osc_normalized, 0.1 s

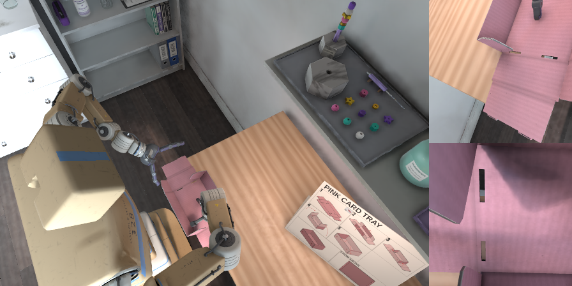R 352 -80 756, 0 1 -100, -2 100 1, 126, tips 0 -102 126, 0 102 128. L 313 184 863, 61 -48 -63, -79 -39 -47, 126, tips 0 102 127, 0 -103 129. Base. Camera 191 -344 2058, 25 40 -88, 88 -48 3

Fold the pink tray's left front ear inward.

[0.000, 0.000, 0.000, 0.000, 0.000, 0.000, -1.00, 0.000, 0.000, 0.000, 0.000, 0.000, 0.000, 0.023, 0.006, -0.067, 0.001, -0.017, 0.016, -1.00, 0.000, 0.000, 0.000, 0.000, 0.000, 0.000, 0.000, 0.000, 0.000]
